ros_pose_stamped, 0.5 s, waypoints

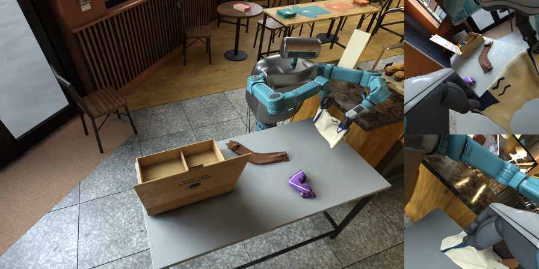R 369 96 242, 0 0 -100, 0 100 0, 0, tips 14 34 125, 20 49 125, 2 49 125. L 552 96 242, 0 0 -100, -4 100 0, 0, tips 14 -35 125, 20 -48 125, 6 -47 125. Base. Camera 1227 -966 1162, -67 22 -70, 33 95 -2
right_pose: {position: {x: 0.3689, y: 0.0958, z: 0.2419}, orientation: {x: 0.002, y: -1.000, z: -0.002, w: 0.001}}
right_gripper: {position: 0.0003}
right_thumb: {thumb_x: 0.0140, thumb_y: 0.0336, thumb_z: 0.1245}
right_index: {index_x: 0.0204, index_y: 0.0486, index_z: 0.1250}
right_middle: {middle_x: 0.0020, middle_y: 0.0493, middle_z: 0.1255}
left_pose: {position: {x: 0.5525, y: 0.0964, z: 0.2424}, orientation: {x: -0.018, y: 1.000, z: 0.001, w: 0.002}}
left_gripper: {position: 0.0000}
left_thumb: {thumb_x: 0.0144, thumb_y: -0.0352, thumb_z: 0.1252}
left_index: {index_x: 0.0198, index_y: -0.0481, index_z: 0.1248}
left_middle: {middle_x: 0.0057, middle_y: -0.0475, middle_z: 0.1254}
base: {forward: 0.0000, left: 0.0000, turn_left: 0.000}

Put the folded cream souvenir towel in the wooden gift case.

right_pose: {position: {x: 0.3688, y: 0.0949, z: 0.2421}, orientation: {x: 0.001, y: -1.000, z: -0.002, w: 0.001}}
right_gripper: {position: 0.0000}
right_thumb: {thumb_x: 0.0181, thumb_y: 0.0592, thumb_z: 0.1145}
right_index: {index_x: 0.0192, index_y: 0.0314, index_z: 0.1167}
right_middle: {middle_x: 0.0045, middle_y: 0.0400, middle_z: 0.1206}
left_pose: {position: {x: 0.5523, y: 0.0955, z: 0.2426}, orientation: {x: -0.018, y: 1.000, z: 0.001, w: 0.002}}
left_thumb: {thumb_x: 0.0183, thumb_y: -0.0640, thumb_z: 0.1134}
left_index: {index_x: 0.0191, index_y: -0.0326, index_z: 0.1174}
left_middle: {middle_x: 0.0051, middle_y: -0.0394, middle_z: 0.1214}
base: {forward: -0.0041, left: -0.0782, turn_left: 0.002}
